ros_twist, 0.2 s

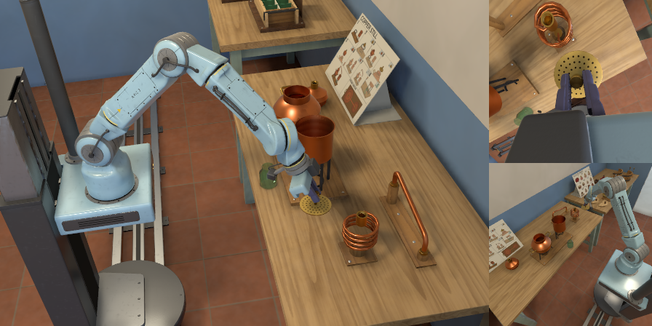R 630 -319 235, 46 -19 -87, -37 -93 1, 17. Base. Camera 335 -1336 1176, 9 78 -62, 99 -15 -6

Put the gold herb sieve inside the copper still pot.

twist: {linear: {x: -0.058, y: 0.175, z: 0.148}, angular: {x: 0.03, y: 0.02, z: 0.15}}
gripper: {position: 0.009}
cmd_vel: {linear: {x: 0.000, y: 0.000}, angular: {z: 0.00}}
